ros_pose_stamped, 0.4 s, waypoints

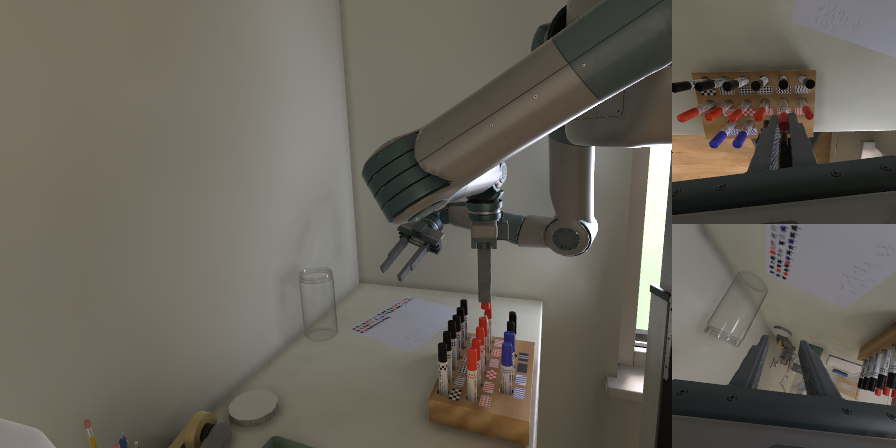R 462 -322 165, 61 60 -52, -78 57 -26, 46. L 274 -103 181, -1 0 -100, -24 -97 0, 15. Base. Camera 476 742 530, 12 -97 -21, -99 -11 -8
right_pose: {position: {x: 0.4616, y: -0.3220, z: 0.1650}, orientation: {x: -0.450, y: 0.745, z: 0.113, w: 0.479}}
right_gripper: {position: 0.0461}
left_pose: {position: {x: 0.2737, y: -0.1027, z: 0.1811}, orientation: {x: 0.993, y: -0.121, z: -0.003, w: 0.001}}
left_gripper: {position: 0.0151}
base: {forward: 0.0000, left: 0.0000, turn_left: 0.000}

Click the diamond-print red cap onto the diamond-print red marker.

right_pose: {position: {x: 0.4615, y: -0.3219, z: 0.1649}, orientation: {x: -0.451, y: 0.745, z: 0.112, w: 0.479}}
left_pose: {position: {x: 0.2735, y: -0.0999, z: 0.1553}, orientation: {x: 0.992, y: -0.123, z: -0.002, w: 0.003}}
left_gripper: {position: 0.0000}
base: {forward: 0.0002, left: 0.0001, turn_left: -0.001}
